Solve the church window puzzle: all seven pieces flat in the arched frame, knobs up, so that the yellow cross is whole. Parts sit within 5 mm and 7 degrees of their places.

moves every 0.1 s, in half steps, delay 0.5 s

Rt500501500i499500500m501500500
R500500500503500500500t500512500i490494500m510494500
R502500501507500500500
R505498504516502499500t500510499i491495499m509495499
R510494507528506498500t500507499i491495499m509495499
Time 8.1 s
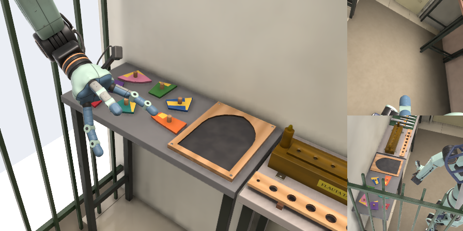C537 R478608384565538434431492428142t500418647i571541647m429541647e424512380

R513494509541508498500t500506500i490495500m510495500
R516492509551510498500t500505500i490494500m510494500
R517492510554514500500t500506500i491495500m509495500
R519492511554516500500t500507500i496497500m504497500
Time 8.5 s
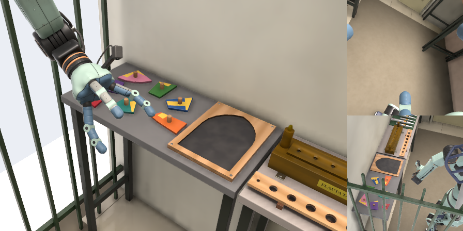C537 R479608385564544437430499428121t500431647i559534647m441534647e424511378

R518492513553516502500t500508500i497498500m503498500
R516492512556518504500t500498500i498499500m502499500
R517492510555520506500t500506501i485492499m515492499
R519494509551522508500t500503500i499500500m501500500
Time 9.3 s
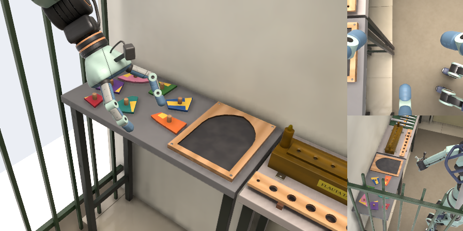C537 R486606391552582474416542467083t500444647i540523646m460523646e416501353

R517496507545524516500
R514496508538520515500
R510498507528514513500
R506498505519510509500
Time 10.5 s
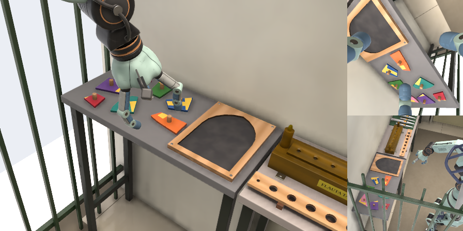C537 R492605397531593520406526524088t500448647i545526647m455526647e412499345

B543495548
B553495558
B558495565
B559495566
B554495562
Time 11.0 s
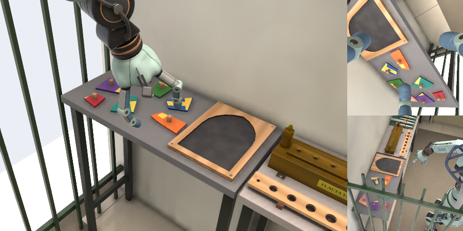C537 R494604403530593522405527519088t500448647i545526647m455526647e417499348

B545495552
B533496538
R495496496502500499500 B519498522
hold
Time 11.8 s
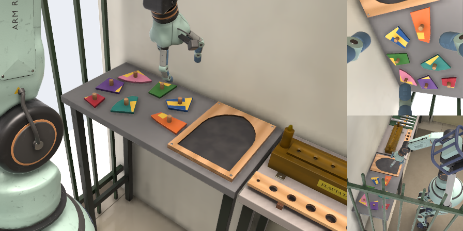C537 R505605450522593529404526489088t500448647i545526647m455526647e448499373

hold
hold
R495498503499504503500t500504500i497498500m503498500
R489498509500508507500t500512500i490494500m511494500
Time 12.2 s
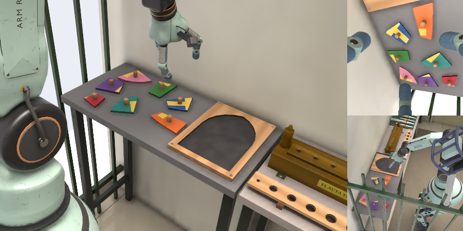C537 R504604449522593530404527489088t500448647i545526647m455526647e447499373

R478496517502518513500t500512500i490494500
R464496526503528522500t500512500i490494500m510494500
R452494536501536531500t500512500i490494500m510494500
R445492543499542534500t500511500i490494500m510494500
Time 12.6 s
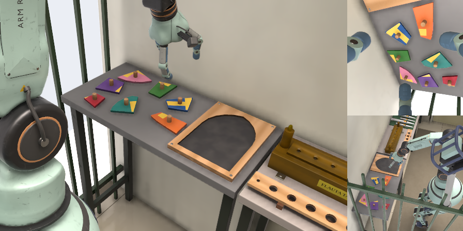C537 R504604450522593530404526489088t500448647i545526647m455526647e448499373

R441490546497546535500t500504499i494497499m506497499
R439490545495548537500t500514495i482490493m518490493
R439490545492548536500t500504499i495497499m505497499
R441492546490548535500t500511496i487493495m512493495
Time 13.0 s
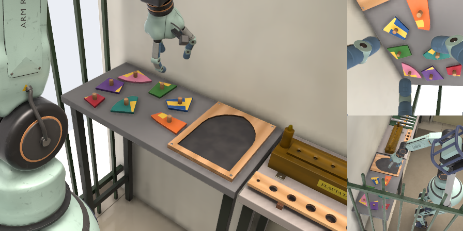C537 R498604454515595527401514506062t500462647i534520647m466520647e449499376

R441492546489548534500t500495503i506504504m493504504
R440492544488546532500i506504503m493504503
R447492539488542529500t500493503
R457494533488536525500
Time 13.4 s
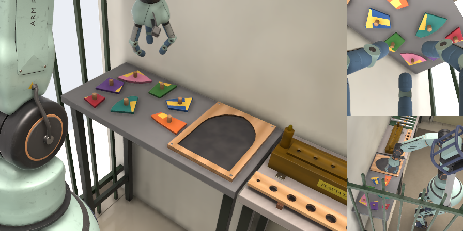C537 R483601465496598521411486545028t500477644i519511643m482511643e452501382

R469496522490524518500
R481498515495514510500
R490500507499508506500
R497498502499502503500
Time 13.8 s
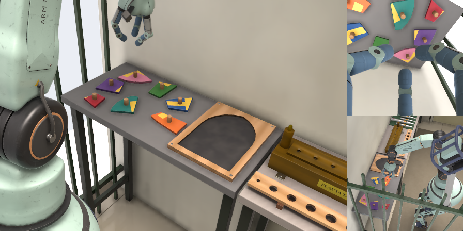C537 R470599474480597516437475573038t500472647i523514646m476514646e454504391

hold
hold
R500502500
R500512500e500512500
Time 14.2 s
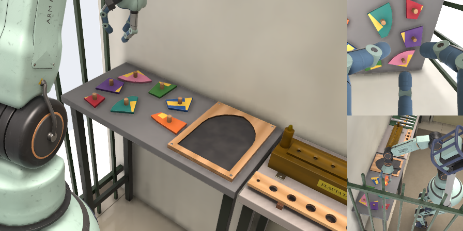C537 R465599478473595514450473582041t500472647i524514646m475514646e455505394

R499530498e499530498
R499544498e499544498
R499546498e500546500
R500546500e500544500
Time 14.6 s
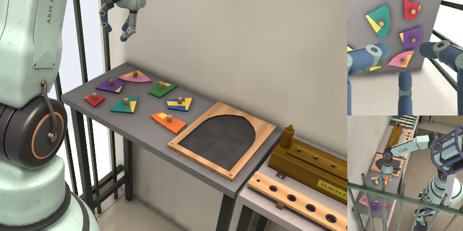C537 R465599478472595514449473582041t500472647i524514646m475514646e455505394

R501544502e500542500
R501540502e500540500
R501528502e499538496
Re498526494
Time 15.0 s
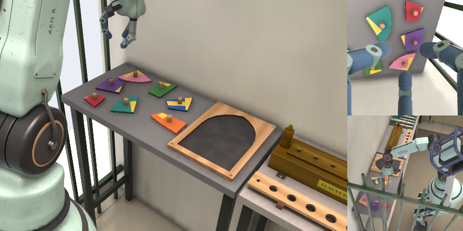C537 R465607477472595514449473582041t500472647i524514646m475514646e455513395

R500502500
hold
hold
hold
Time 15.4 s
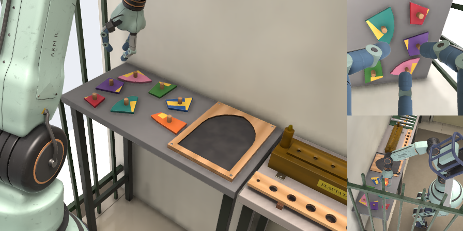C537 R465615478472595514449473582041t500472647i524514646m475514646e455522395

R499506506t500501500
R495516515t500504499i496497499m504497499
R486532533t500501500i500499500m500499500
R480548549m501500500
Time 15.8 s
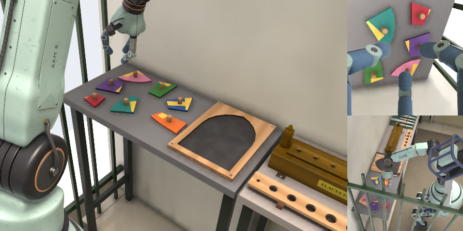C537 R465616478472595514449473582041t500472647i524514646m475514646e455524394

R473562565
R468574579
R465580582
R466578580500502500500
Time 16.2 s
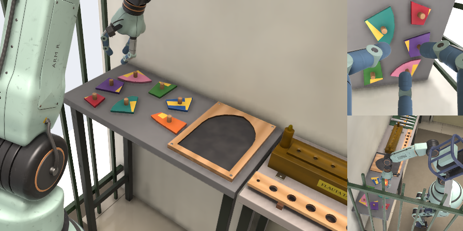C537 R463620482472595514449473582036t500474646i522513646m477513646e456525398

R469570573
R475558560
R482542543
R489526527
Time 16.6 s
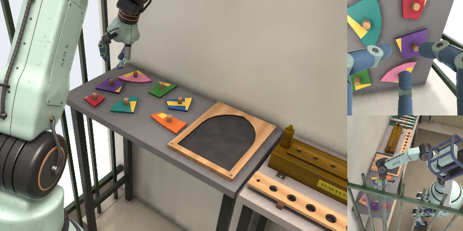C537 R458633495472595513449474582038t500473647i524513646m477514646e457536415

R494510513
hold
hold
hold
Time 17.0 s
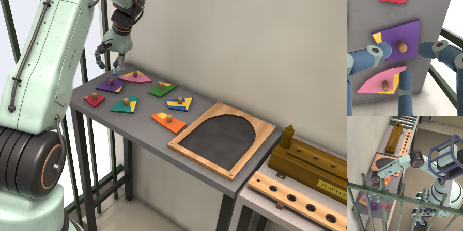C537 R452647510473595513450474583038t500473647i524513646m477514646e456547427

R504514502t500505500i496498500m503498500
R505528504
R503536505t500505500i496498500m503498500
R502538503t500505500i496498500m503498500
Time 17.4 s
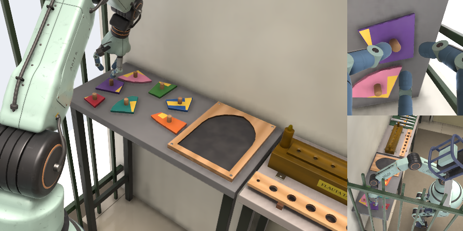C537 R451649512473595513450474582038t500473647i524513646m477514646e456549429

R501534502t500505500i496498500m503498500
R500528500t500505500i496498500m503498500
R500520500t500505500i496498500m504498500
R500512500t500505500i496498500m504498500
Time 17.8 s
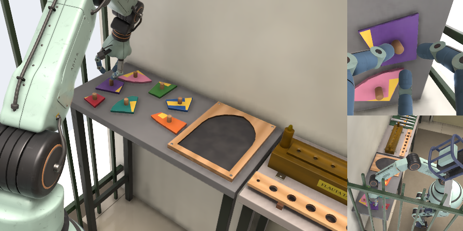C537 R452654513472595513450474582030t500478647i520511646m479512646e457551431

R500506500t500505500i496498500m504498500
Rt500505500i496498500m504498500
Rt500499500i496497500m504497500
Rt500501499i498499499m501499499
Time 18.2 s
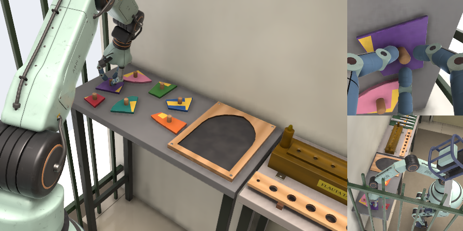C537 R452660513472595514450474582019t500485647i515509646m484510646e457554433

Rt500506497i493495496m507496496
Rt500512494i487492491m513493492
Rt500514493i484491490m516491491
Rt500512494
Rm515491491
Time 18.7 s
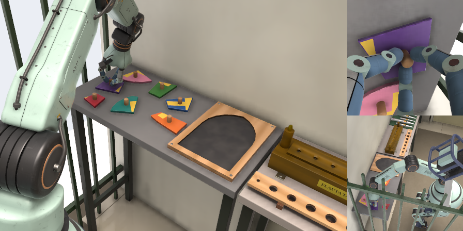C537 R452660513473595514450474582013t500488647i513507647m486508647e457554433

R500492500
R500482500
R504470495500504500500
R511460488500512500500
R523454477500524500500
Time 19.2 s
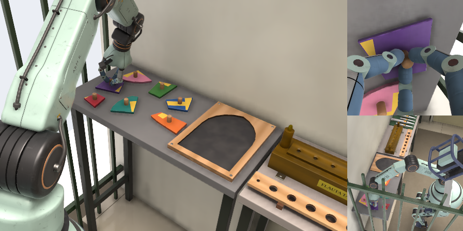C537 R452661513473595514450474582009t500490646i512507646m487508646e457554433

R535456465500536500500i484494491m516492491
R549464454500550500500
R556472447499558498500t500506496i483497491m518494490
R558482443497562499500t500504498
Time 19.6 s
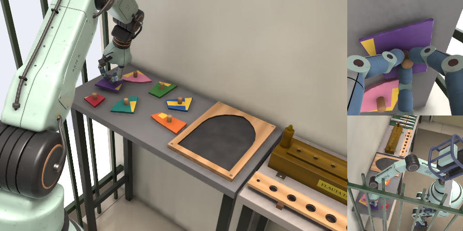C537 R452656513473595514452474584009t500491646i512506646m487507646e457550430

R558492443498564501500i483498492
R560500442500564500500m518496491
R560500442499562498500i482498491m518496490
R560500442497562499500i482498491m519496490
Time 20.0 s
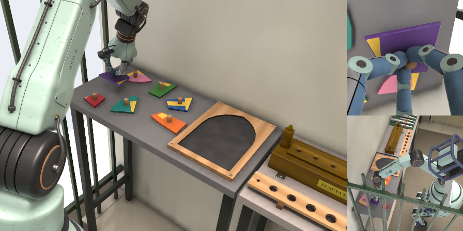C537 R463647503480595523485474595004t500495643i511504645m487505645e459539419

R559500444497562499500
R559498444499564498500t500503498i482499491
R558498443499564498500
R558500443498564501500m519496490
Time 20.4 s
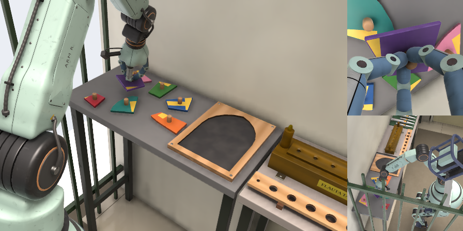C537 R476646490493595529531474591004t500495644i511504645m487505645e460532408

R559500444498564501500t500502499i482500491
R559500444497564499500
R559500444497564499500m519497490
R559498444500564500500t500501499
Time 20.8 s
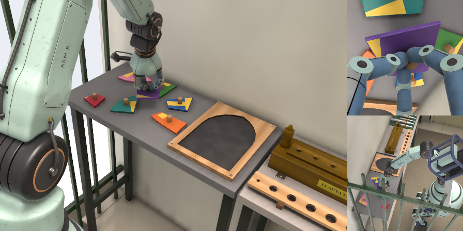C537 R487646480505596529565475571004t500496643i511504645m487506645e460528401

R559500444500562500500
R561500443497564499500m519497490
R560500446497564499500t500501500
R559500444498564501500
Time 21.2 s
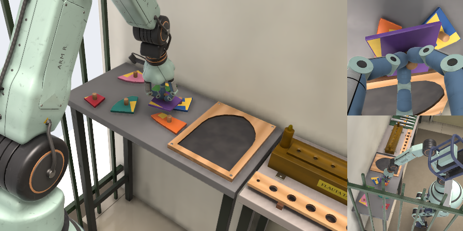C537 R502646465518596521593476527004t500495644i511505645m487506645e461526397

R559500444500564500500m519498490
R562500445500564500500
R560500446500562500500
R560504446498562501500
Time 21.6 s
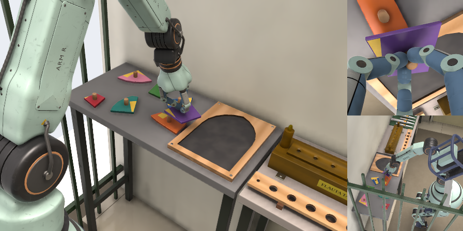C537 R516646453526596510595476481005t500495643i511505645m488506645e464526396

R558510446498562501500
R554518451500556500500
R545524459499546498500t499500500
R532524472499532498500
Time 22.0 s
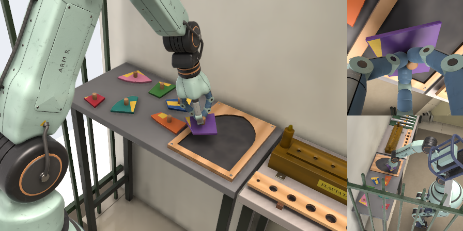C537 R527646442526596499580477444005t500495644i511505645m488507645e468528395

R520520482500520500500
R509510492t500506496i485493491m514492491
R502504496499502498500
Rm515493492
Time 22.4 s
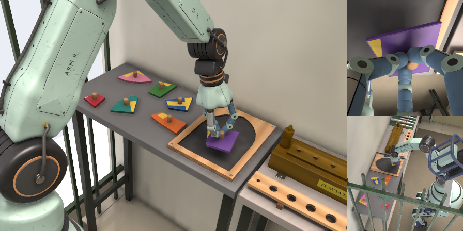C537 R539649430522597488548478415005t500495644i511505645m488507645e476532397

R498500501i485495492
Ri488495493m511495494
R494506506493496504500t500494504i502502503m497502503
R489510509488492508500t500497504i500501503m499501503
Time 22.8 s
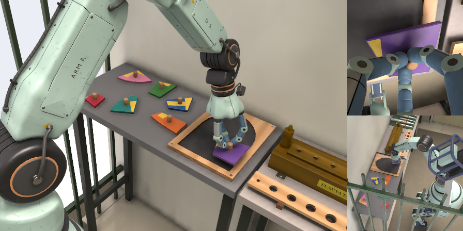C537 R543653427521597484537477410003t500496643i511504645m487505645e479534398

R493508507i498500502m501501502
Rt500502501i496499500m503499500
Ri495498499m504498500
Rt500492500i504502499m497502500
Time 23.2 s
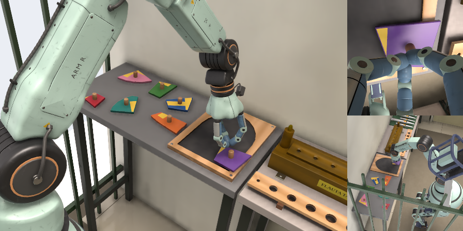C537 R542653427520596483538476411000t500496643i509504645m491504644e479535399

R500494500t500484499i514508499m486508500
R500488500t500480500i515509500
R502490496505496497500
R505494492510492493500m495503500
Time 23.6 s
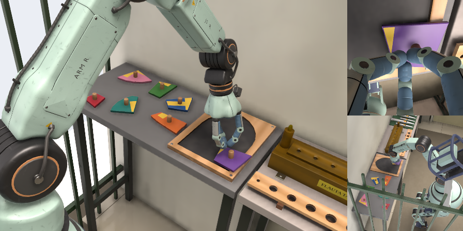C537 R541654428519596480541474412002t500494647i509505647m491505647e480536400

R505492490514490488500i502501500
R506492487517488486500
R509492485519486485500
R509492485521486484500
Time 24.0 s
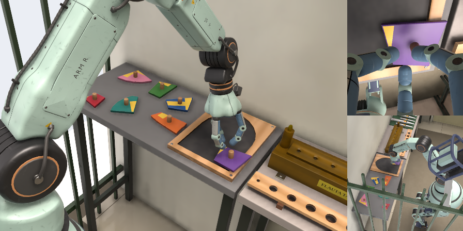C537 R542652428520596481541475413033t500475646i522512647m479512647e479535399

R507492486519488485500
R505492490515488486500
R505496492511492491500
R502498496506496494500
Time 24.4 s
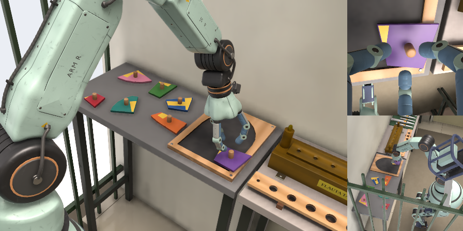C537 R543651426528596493546480414038t500473647i523514647m477513647e475530393

hold
R500500500
hold
hold
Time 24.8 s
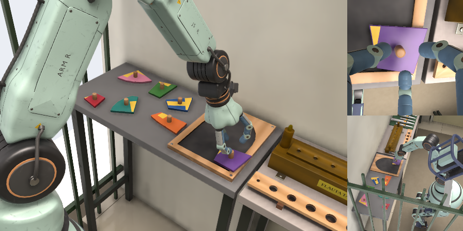C537 R545649423539592509553486416038t500473647i523514647m477513647e472527389

R499510498t500505500i495497500m504497500
R499520498
R500526500t500505500i495497500m505498500
R501528502t500505500i495497500m505498500
R500524500t500505500i495497500m505498500
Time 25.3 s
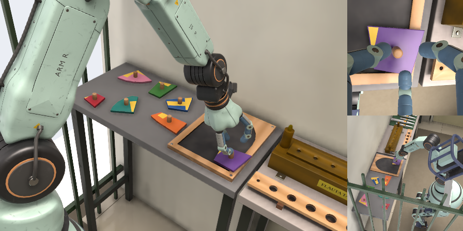C537 R545649423540591510553486416038t500473647i523514647m477513647e471527389

R500520500t500505500i495497500m505497500
R500514500t500505500i495497500m505497500
R500508500t500505500i495497500m505497500
R500504500t500505500i495497500m505497500
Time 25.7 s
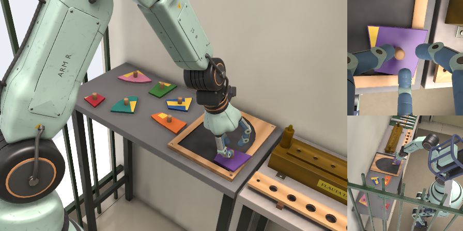C537 R545654423540591510553486416026t500479647i518510647m482511647e474529391

Rt500502499i496498498m503498498
Rt500506496i490494493m509494494
Rt500511493i484491489m514491490
Rt500513493i483490489m516490490
